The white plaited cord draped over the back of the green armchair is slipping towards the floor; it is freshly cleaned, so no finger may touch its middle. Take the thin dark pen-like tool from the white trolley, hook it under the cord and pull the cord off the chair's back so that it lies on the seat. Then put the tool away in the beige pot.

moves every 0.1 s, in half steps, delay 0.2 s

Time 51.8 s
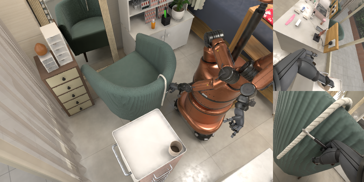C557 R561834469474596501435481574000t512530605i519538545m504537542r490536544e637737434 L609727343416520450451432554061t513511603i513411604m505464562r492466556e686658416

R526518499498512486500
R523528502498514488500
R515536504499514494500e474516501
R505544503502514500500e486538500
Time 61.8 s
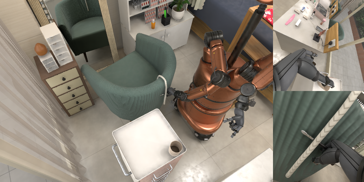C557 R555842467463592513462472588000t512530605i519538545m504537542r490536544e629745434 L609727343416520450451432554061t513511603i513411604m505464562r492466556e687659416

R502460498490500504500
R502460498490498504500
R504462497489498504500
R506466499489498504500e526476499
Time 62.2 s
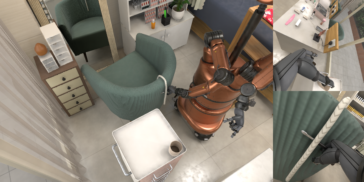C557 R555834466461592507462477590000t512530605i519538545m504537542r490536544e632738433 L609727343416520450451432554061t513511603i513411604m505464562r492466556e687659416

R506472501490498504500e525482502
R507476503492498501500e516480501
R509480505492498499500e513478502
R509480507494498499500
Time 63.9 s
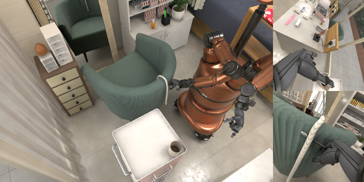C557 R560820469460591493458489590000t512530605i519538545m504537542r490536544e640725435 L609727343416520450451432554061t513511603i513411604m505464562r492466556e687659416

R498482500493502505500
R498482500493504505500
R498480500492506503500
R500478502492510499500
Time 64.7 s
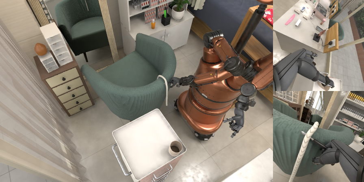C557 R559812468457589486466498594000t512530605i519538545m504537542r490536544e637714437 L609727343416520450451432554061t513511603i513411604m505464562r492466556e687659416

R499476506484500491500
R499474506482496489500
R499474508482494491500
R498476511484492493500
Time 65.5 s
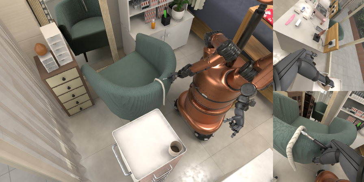C557 R559802470470589465463523590000t512530605i519538545m504537542r490536544e622692447 L609727343416520450451432554061t513511603i513411604m505464562r492466556e687659416

R494480513496490503500e487480517
Re490486510
R498496502
hold
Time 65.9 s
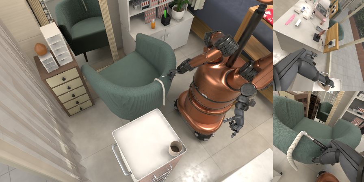C557 R557798473471587459456526586000t512530605i519538545m504537542r490536544e620688450 L609727343416520450451432554061t513511603i513411604m505464562r492466556e687659416

hold
Rt501502499
Rt500487499
Rt501481500
Rt500465500
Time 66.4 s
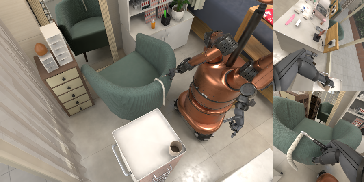C557 R557797473471587459455526586000t512531605i519538545m504537542r490536544e619688450 L609727343416520450451432554061t513511603i513411604m505464562r492466556e686659416

Rt501465497
Rt501467493
Rt502475491
hold
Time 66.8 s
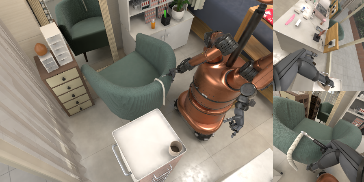C557 R557797473471587459455526586030t513495604i519538545m504537542r490536544e619688450 L609727343416520450451432554061t513511603i513411604m505464562r492466556e686659416

Rt500492496
hold
hold
hold
Re490492510
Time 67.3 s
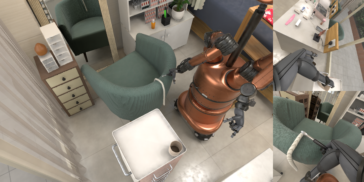C557 R557797473471587459455526586050t514475596i519538545m504537542r490536544e619688450 L609727343416520450451432554061t513511603i513411604m505464562r492466556e686659416

Re480486516
R500500502e477484518
Re477486518
Re477486518
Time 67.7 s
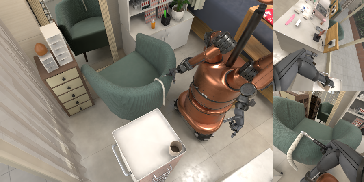C557 R557797473471587459455525586050t514475596i519538545m504537542r490536544e617686452 L609727343416520450451432554061t513511603i513411604m505464562r492466556e687659416

R502500500500500498500e475484521
Re474484523
Re470484528
R500500500e465484532
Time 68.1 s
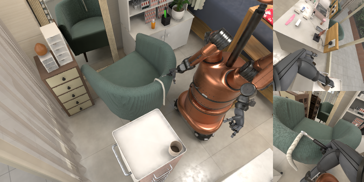C557 R557798473472587459456526586050t514475596i519538545m504537542r490536544e611682457 L609727343416520450451432554061t513511603i513411604m505464562r492466556e686659416

Re459484535
Re455484542
R504502497500500502500e461490533
R512508490507498505500e499510492
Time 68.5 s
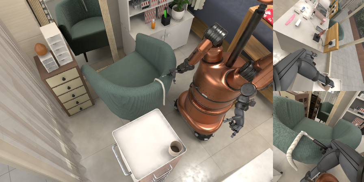C557 R557797473472587459456526586050t514475596i519538545m504537542r490536544e602679465 L609727343416520450451432554061t513511603i513411604m505464562r492466556e686659416

R523516480514496510500e541532444
R533530468521498515500e578558409
R533546466525502516500e590582399
R520566472525506514500e553596418
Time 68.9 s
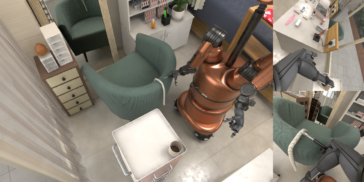C557 R560800470468588465453517587050t514475596i519538545m504537542r490536544e604681461 L609727343416520450451432554061t513511603i513411604m505464562r492466556e687659416

R505580483520512513500e508602440
R498590490518516509500e482604454
R497592492514516508500
R497590496509510507500
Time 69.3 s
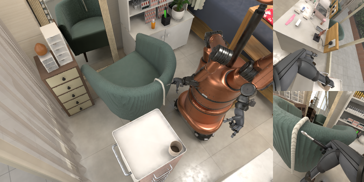C557 R563818466456589485459495591050t514475596i519538545m504537542r490536544e614706441 L608727343416520450451432554061t513511603i513411604m505464562r492466556e687659416

R496580501507506503500
R496560503
R498540502
R500520500
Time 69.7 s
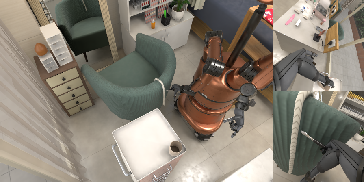C557 R562835466453588493465489593050t514475596i519538545m504537542r490536544e609724437 L609727343416520450451432554061t513511603i513411604m505464562r492466556e687659416

hold
hold
R487494496
R472492489
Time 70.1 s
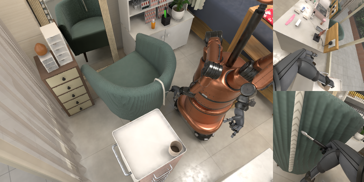C557 R563837466453588492465489593050t514475596i519538545m504537542r490536544e609727437 L609727343416520450451432554061t513511603i513411604m505464562r492466556e687659416

R461490485
R456488481500498502500
R458488483
R467488485498500502500
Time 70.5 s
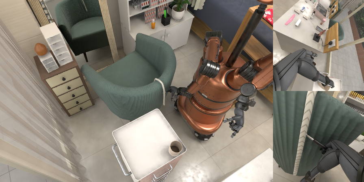C557 R555836463453588492464489593050t514475596i519538545m504537542r490536544e604725439 L609727343416520450451432554061t513511603i513411604m505464562r492466556e687659416

R480484491495500505500e506492499
R493478493490498512500
R497472494487498517500
R497468494487498519500
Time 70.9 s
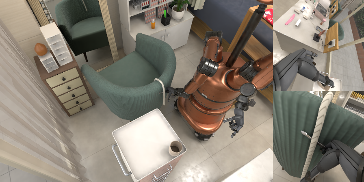C557 R550832460449585489464491593050t514475596i519538545m504537542r490536544e605724439 L608727343416520450451432554061t513511603i513411604m505464562r492466556e686659416

R497468494489500516500
R497468494492500514500
R497470496494500511500
R499472496495500509500
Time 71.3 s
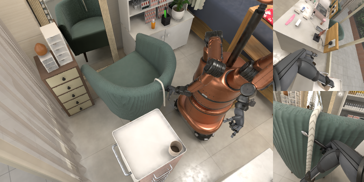C557 R549825459439577481465495593050t514475596i519538545m504537542r490536544e613722437 L609727343416520450451432554061t513511603i513411604m505464562r492466556e686659416

R500474498495502505500
R500476498494504503500
R498478498494504503500
R498478498494506501500
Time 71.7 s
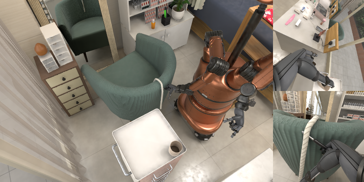C557 R549820458436574479466497594050t514475596i519538545m504537542r490536543e615718437 L609727343416520450451432554061t513511603i513411604m505464562r492466556e686659416

R500478498493506497500
R500480500493504495500
R500482500493504495500
R500484498493502497500
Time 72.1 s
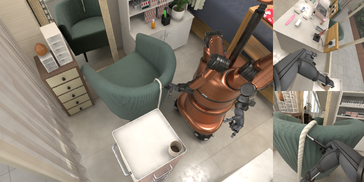C557 R548816458436574478470502595050t514475596i519538545m504537542r490536543e614713438 L609727343416520450451432554061t513511603i513411604m505464562r492466556e687659416

hold
hold
hold
hold
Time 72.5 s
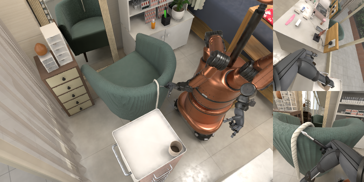C557 R548813457437574476471506595050t514475596i519538545m504537542r490536544e614709440 L609727343416520450451432554061t513511603i513411604m505464562r492466556e687659416

hold
hold
R500500502
hold
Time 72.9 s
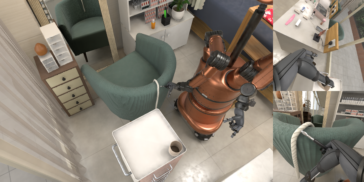C557 R548813457437574476471506595050t514475596i519538545m504537542r490536544e614709440 L609727343416520450451432554061t513511603i513411604m505464562r492466556e686659416

hold
hold
R509514492500502498500
R515530483502502498500
R511554484507504493500
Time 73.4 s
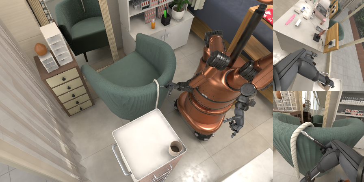C557 R549815457437574476471506596050t514475596i519538545m504537542r490536544e613710440 L609727343416520450451432554061t513511603i513411604m505464562r492466556e686659416

R506574489512506488500e462558494
R499586496516506485500e445566501
R497592496517506483500e437572509
R496594499517508481500e436580515
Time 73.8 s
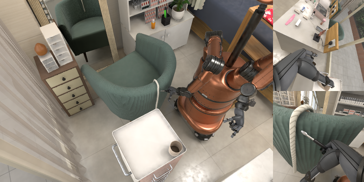C557 R551827455441579483475501597050t514475596i519538545m504537542r490536544e609717439 L609727343416520450451432554061t513511603i513411604m505464562r492466556e687659416

R498592498517508483500e444584518
R498578498514506485500e459576519
R496560499510506488500e473562517
R489530498e484536511
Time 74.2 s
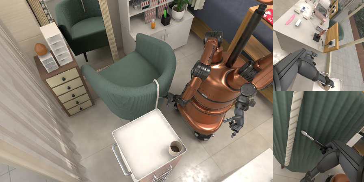C557 R550849455453588499480491598050t514475596i519538545m504537542r490536544e594739443 L608727343416520450451432554061t513511603i513411604m505464562r492466556e687659416

R483508495502500498500
R472494491
R464492490
R459490489
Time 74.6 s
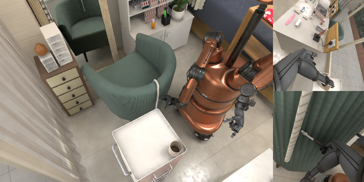C557 R548853454455589502482489598050t514475596i519538545m504537542r490536544e591743444 L609727343416520450451432554061t513511603i513411604m505464562r492466556e687659416

R459492489
R468492491
R477494494
R487488496498500502500
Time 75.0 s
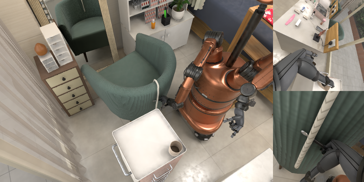C557 R539851452455589502482489598050t514475596i519538545m504537542r490536544e586744448 L609727343416520450451432554061t513511603i513411604m505464562r492466556e687659416

R498484500497500505500
R502478500497498507500
R504474499497498507500
R502474500497498507500
